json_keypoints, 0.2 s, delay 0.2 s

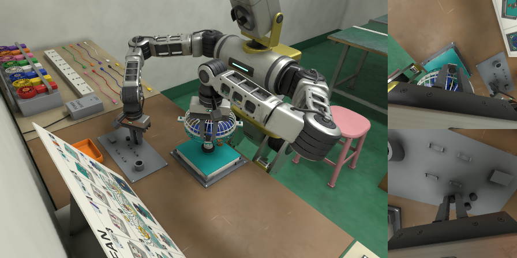R 446 -186 19, -1 0 -100, 51 -86 -1, 15. L 345 113 196, 0 0 -100, 71 -70 0, 24. Base. Camera 780 585 718, -49 -61 -62, -79 61 2
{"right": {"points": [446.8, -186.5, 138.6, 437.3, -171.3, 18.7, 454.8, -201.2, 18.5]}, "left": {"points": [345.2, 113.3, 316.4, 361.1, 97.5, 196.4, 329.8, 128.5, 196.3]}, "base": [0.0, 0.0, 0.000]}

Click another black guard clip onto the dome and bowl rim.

{"right": {"points": [446.6, -186.4, 138.8, 441.0, -177.5, 18.9, 451.1, -194.8, 18.8]}, "left": {"points": [345.2, 113.4, 312.4, 352.6, 106.0, 192.4, 338.3, 120.1, 192.3]}, "base": [-0.1, 0.0, 0.000]}
